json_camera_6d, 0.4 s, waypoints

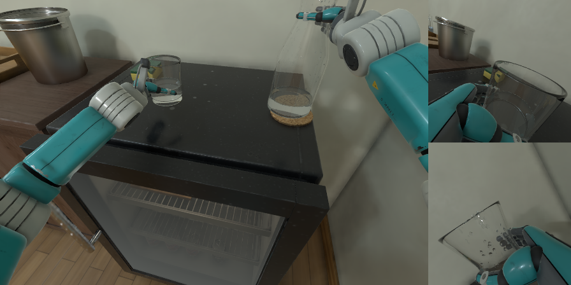R 174 -232 370, -62 -51 60, 79 -41 46, 46, tips 9 3 82, 13 58 82, 2 58 83, -9 63 80, -19 70 67. L -117 -128 475, 66 -19 73, 72 44 -53, 63, tips 9 8 81, 13 -72 81, 3 -69 83, -9 -68 81, -18 -64 70. Camera 1164, 0 -75 -66
{"right": {"position": [0.174, -0.232, 0.370], "rotation": [-0.017, -0.758, -0.652, 0.787, -0.412, 0.459], "gripper": 0.046, "thumb": [0.009, 0.003, 0.082], "index": [0.013, 0.058, 0.082], "middle": [0.002, 0.058, 0.083], "ring": [-0.009, 0.063, 0.080], "little": [-0.019, 0.070, 0.067]}, "left": {"position": [-0.117, -0.128, 0.475], "rotation": [0.222, -0.876, -0.429, 0.721, 0.444, -0.532], "gripper": 0.063, "thumb": [0.009, 0.008, 0.081], "index": [0.013, -0.072, 0.081], "middle": [0.003, -0.069, 0.083], "ring": [-0.009, -0.068, 0.081], "little": [-0.018, -0.064, 0.070]}}

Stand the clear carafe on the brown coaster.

{"right": {"position": [0.185, -0.228, 0.381], "rotation": [-0.017, -0.759, -0.651, 0.808, -0.394, 0.438], "gripper": 0.031, "thumb": [0.015, 0.046, 0.068], "index": [0.013, 0.030, 0.076], "middle": [0.003, 0.044, 0.080], "ring": [-0.008, 0.053, 0.080], "little": [-0.019, 0.069, 0.067]}, "left": {"position": [-0.118, -0.128, 0.475], "rotation": [0.222, -0.875, -0.430, 0.721, 0.444, -0.532], "gripper": 0.053, "thumb": [0.011, -0.021, 0.083], "index": [0.013, -0.062, 0.083], "middle": [0.004, -0.053, 0.083], "ring": [-0.007, -0.062, 0.082], "little": [-0.018, -0.064, 0.071]}}
